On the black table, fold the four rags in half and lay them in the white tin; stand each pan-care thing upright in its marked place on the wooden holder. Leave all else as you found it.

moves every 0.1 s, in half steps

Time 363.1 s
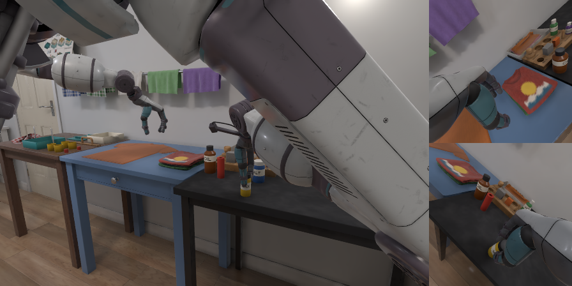C513 R525574433500600500521500598026t521532654i530578655m505578655e569546306 L427545522500600500433500426060t522482653i530402654m506402654e308470453

Rt501507498i500496499m500500499
Rt501516496i500492498m501498498
Rt501518495i499490497m501497498
Rt501516496
Rm500495498
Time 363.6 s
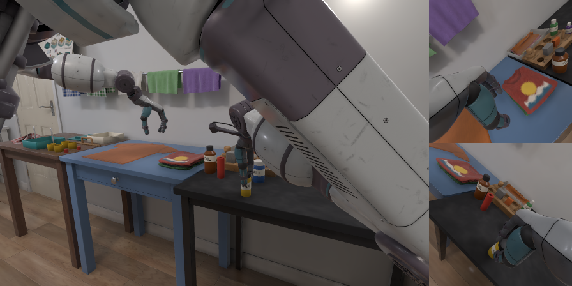C513 R525574433500600500521500598022t521535653i530578654m506579654e569546306 L427545522500600500433500426060t522482653i530402654m506402654e308470453

Rt501514497
hold
hold
R500492500
R500482500
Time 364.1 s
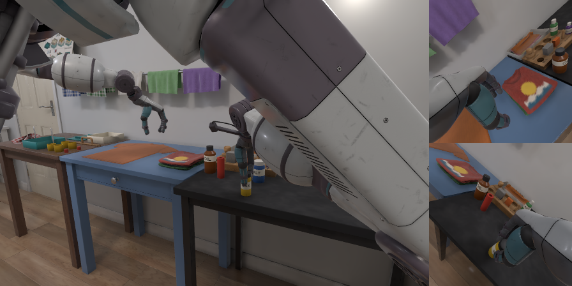C513 R525573433500600500521500598022t521535653i529578654m506579654e569546307 L427545522500600500433500426060t522482653i530402654m506402654e308470453

R500470500
R499460501
R499450504
R497442511t502515496i500489497
R493440530500496500500t502518495i500487496m500494498
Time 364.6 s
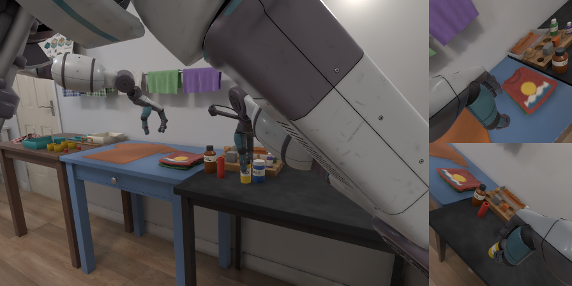C513 R524560434500600500520500598022t521535653i530577654m506579654e571544312 L427545522500600500433500426060t522482653i530402654m506402654e308470453

R490444549499492499500t502520495i500486496m500493498
R487454564499490499500t502521494
R484462572500490500500
R483470576500488500500t502520494i499486495m501493497
R484476578500488500500e493486581
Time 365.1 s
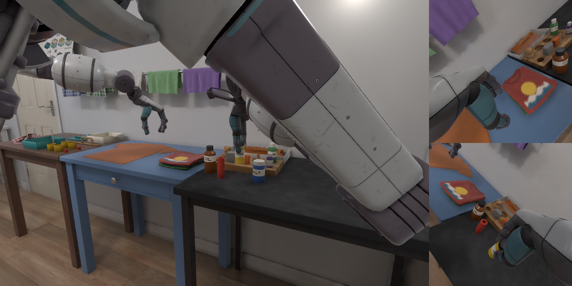C513 R520550452501600499511501599022t521536653i530577655m505578654e570543333 L427545522500600500433500426060t522482653i530402654m506402654e308470453

R484480578501488501500
R486482579501488501500
R484484581501488501500
R483486579501488499500
R480492579501488499500
